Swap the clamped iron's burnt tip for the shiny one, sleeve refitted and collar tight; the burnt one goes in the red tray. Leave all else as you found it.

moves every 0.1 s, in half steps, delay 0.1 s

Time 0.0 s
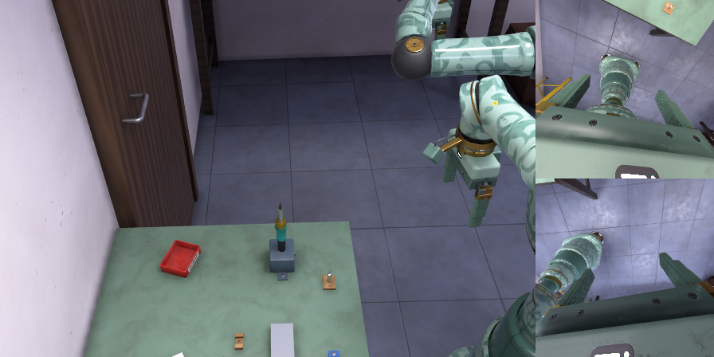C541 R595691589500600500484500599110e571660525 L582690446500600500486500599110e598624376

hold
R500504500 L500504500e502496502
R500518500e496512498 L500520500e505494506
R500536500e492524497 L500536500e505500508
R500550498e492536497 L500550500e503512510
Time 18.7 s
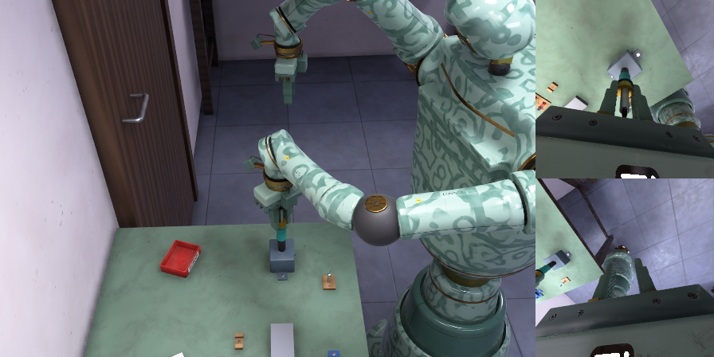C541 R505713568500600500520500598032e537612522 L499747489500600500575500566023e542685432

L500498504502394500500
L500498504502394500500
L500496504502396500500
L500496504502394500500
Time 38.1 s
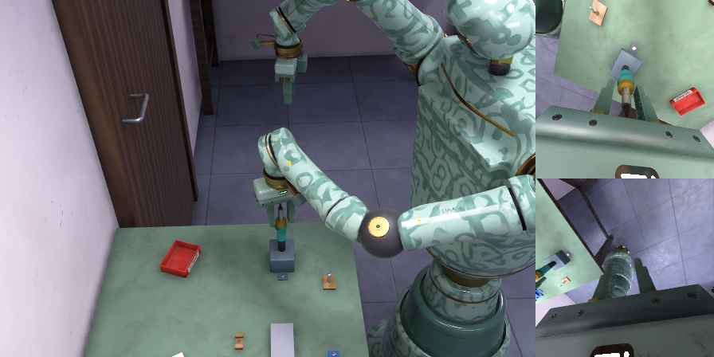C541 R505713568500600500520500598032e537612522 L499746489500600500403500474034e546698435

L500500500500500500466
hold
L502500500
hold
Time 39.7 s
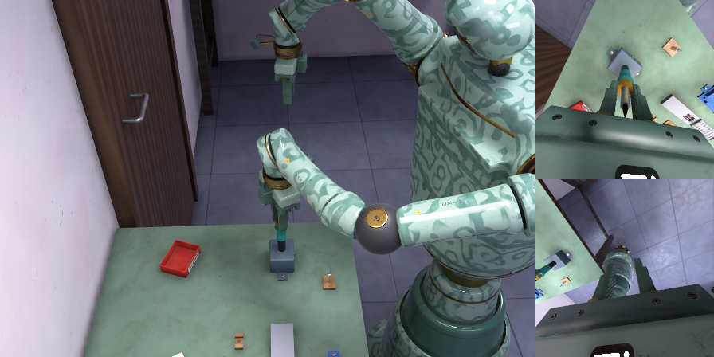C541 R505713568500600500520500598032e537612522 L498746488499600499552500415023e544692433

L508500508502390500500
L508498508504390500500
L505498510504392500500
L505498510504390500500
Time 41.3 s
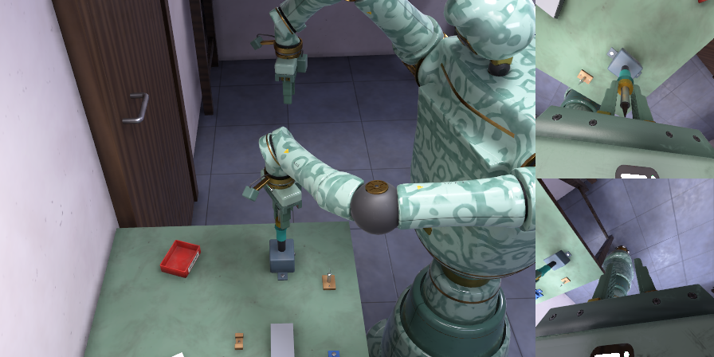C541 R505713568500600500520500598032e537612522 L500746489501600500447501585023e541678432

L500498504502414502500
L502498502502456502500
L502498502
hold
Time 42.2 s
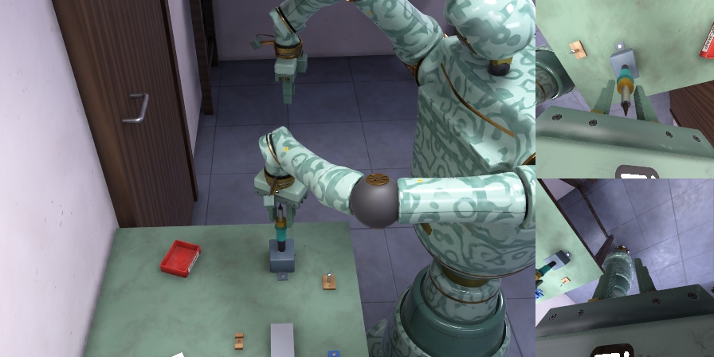C541 R505713568500600500520500598032e537612522 L500746490500600500413500550034e541675432

L500500500500524502500
L500500500500566502500
L502498500498598500500
L500498498498608500500
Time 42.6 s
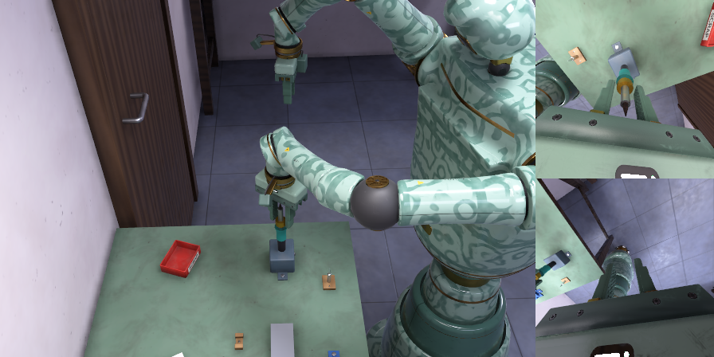C541 R505713568500600500520500598032e537612522 L500746490500600501426499567034e541676432

L500500500498608500500
L500502498500608500500
L502500500500608500500
L502500500500608500500
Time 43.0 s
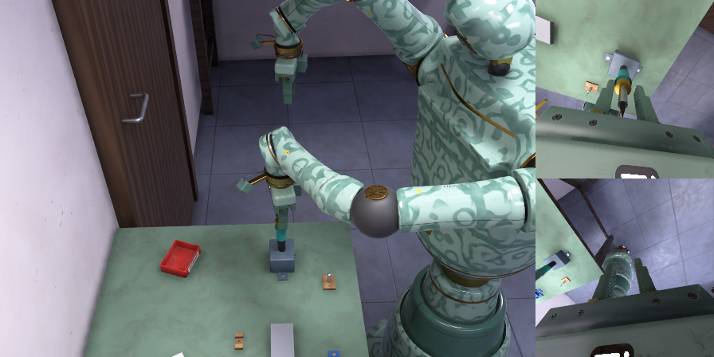C541 R505713568500600500520500598032e537612522 L499746489500600501495499600034e541681431

L500498500498608502500
L500500500498608502500
L500500500500608500500
L502500502500610500500
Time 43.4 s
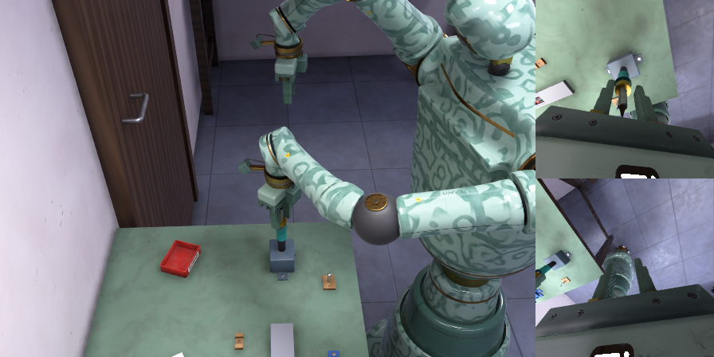C541 R505713568500600500520500598032e537612522 L499746489499600500566500575034e542685431

L502498500500610500500
L502498500498608500500
L500500500498608502500e502508502
L500500500500606502500
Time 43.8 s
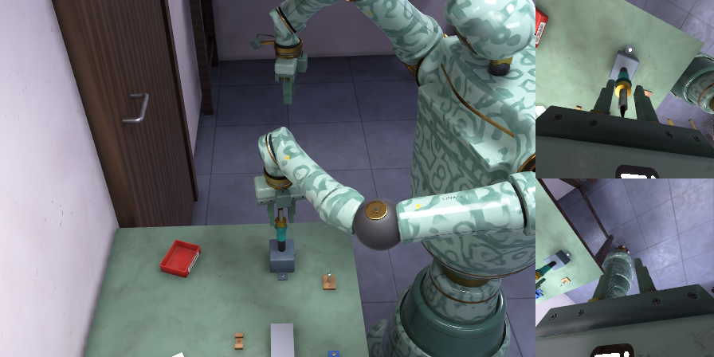C541 R505713568500600500520500598032e537612522 L499746489500600500600500505034e543688432

L500500500500608500500
L500500500500608500500
L500500500500608500500
L500498498500610502500
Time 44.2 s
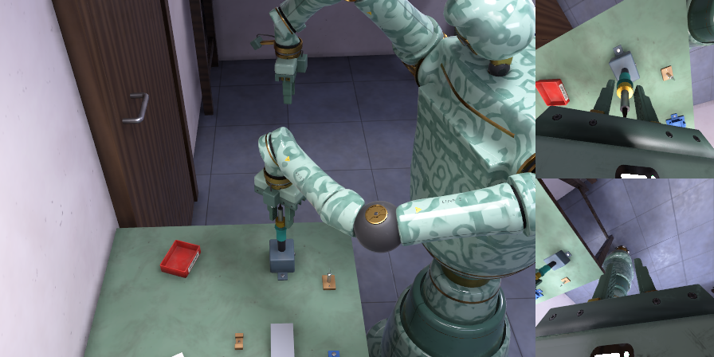C541 R505713568500600500520500598032e537612522 L499746489500600501581500442034e544691433

L502498500500608502500
L500500500500608500500
L500500500500610500500
L500500500500610502500
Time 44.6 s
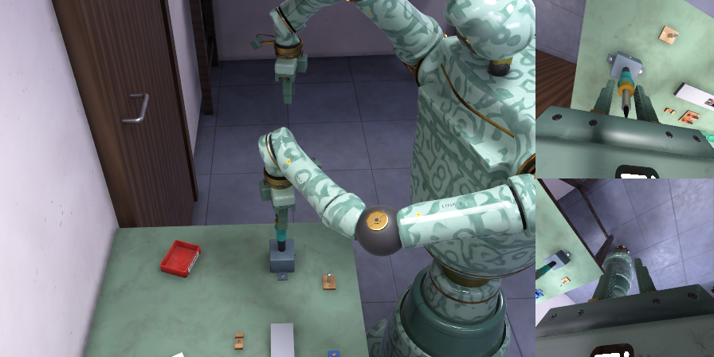C541 R505713568500600500520500598032e537612522 L499746489500600501506501400034e544694433

L500500500500608502500
L500498500498608500500
L502500500500608500500
L502500500500610500500
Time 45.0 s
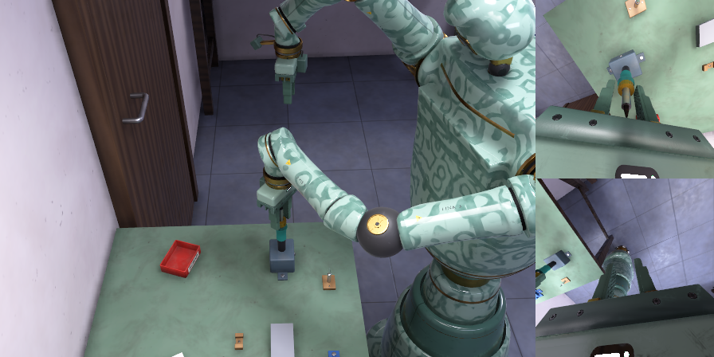C541 R505713568500600500520500598032e537612522 L499746489500600500434500425034e545696434

L500500500500586502500
L500498500500544500500
L502498500500512500500
hold
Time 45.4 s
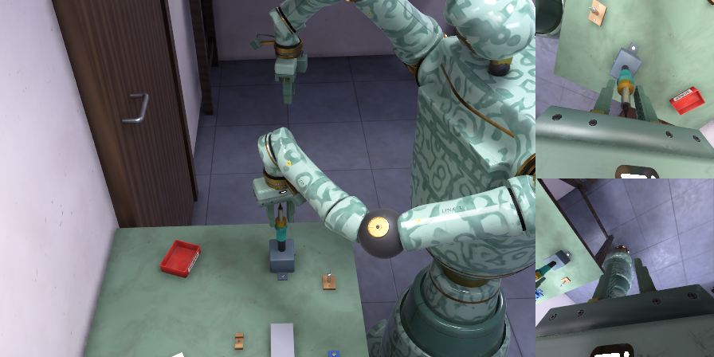C541 R505713568500600500520500598032e537612522 L499746489500600500403500474034e546698435

L502500500500498500466
L500500500
hold
hold
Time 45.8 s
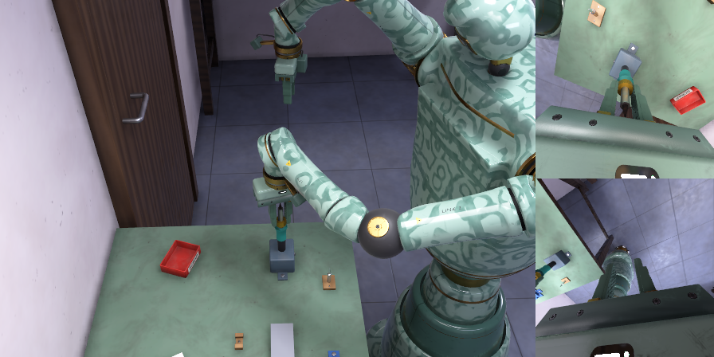C541 R505713568500600500520500598032e537612522 L499746489500600500403500474023e546697435

L502500502500476500500
L502500502500436500500
L502500502500404500500
L504500502500392500500
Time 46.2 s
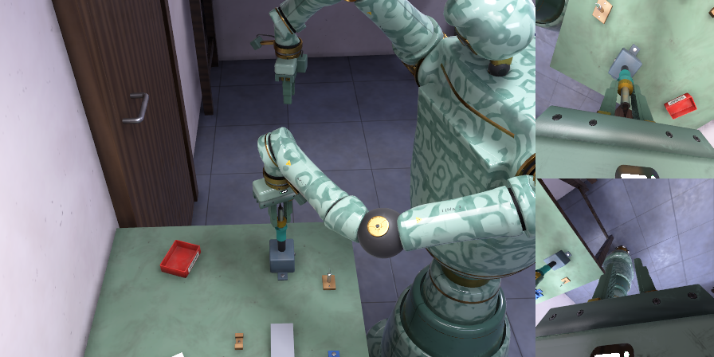C541 R505713568500600500520500598032e537612522 L499746489500600500410500455023e546697435

L504500502502390500500
L504500502502390500500
L506500504502390500500
L506498504502390498500
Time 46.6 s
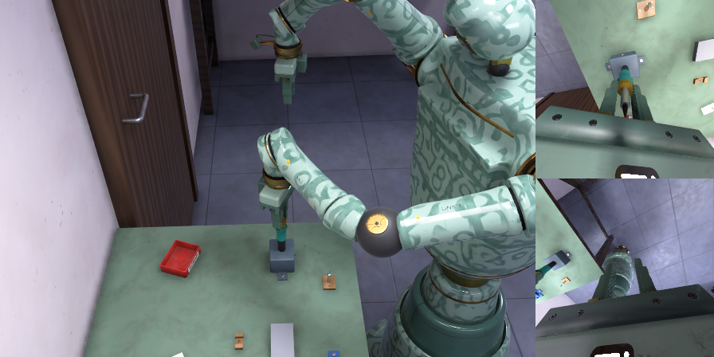C541 R505713568500600500520500598032e537612522 L498746489499600500467500405023e545695434

L506498504502390498500
L506498506502392498500
L506498506502390498500
L506498506502390500500
